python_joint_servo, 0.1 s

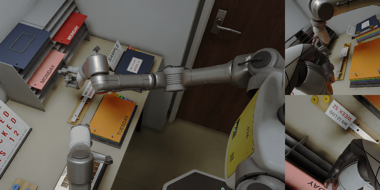R joints 45 14 -28 83 10 -80 -142, 837 -151 171, 98 0 -21, -21 0 -98, 0, tips 17 39 135, 17 62 136, 7 47 80, -11 44 71. L joints 82 62 -110 106 -12 -1 98, 618 90 160, 13 -23 -96, -49 83 -27, 0, tips 25 -68 94, 24 -58 110, 6 -43 69, -11 -41 63. Torso joints 776. Base. Camera 346 483 1128, 12 -56 -82, -95 -31 8
right.servo_j([0.781, 0.252, -0.494, 1.441, 0.175, -1.389, -2.471])
right.gripper.move(0.000)
right.move_thumb(0.017, 0.039, 0.135)
right.move_index(0.017, 0.062, 0.136)
right.move_middle(0.007, 0.047, 0.080)
right.move_ring(-0.011, 0.044, 0.071)
left.servo_j([1.435, 1.079, -1.912, 1.856, -0.211, -0.016, 1.718])
left.gripper.move(0.000)
left.move_thumb(0.025, -0.068, 0.094)
left.move_index(0.024, -0.058, 0.110)
left.move_middle(0.006, -0.043, 0.069)
left.move_ring(-0.011, -0.041, 0.063)
torso.move(0.776)
base.move(0.000, 0.000, 0.000)

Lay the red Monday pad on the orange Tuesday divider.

right.servo_j([0.805, 0.255, -0.494, 1.395, 0.190, -1.361, -2.478])
right.move_thumb(0.016, 0.040, 0.134)
right.move_ring(-0.011, 0.043, 0.071)
left.servo_j([1.435, 1.080, -1.911, 1.858, -0.211, -0.015, 1.718])
left.move_thumb(0.024, -0.067, 0.101)
left.move_index(0.023, -0.050, 0.075)
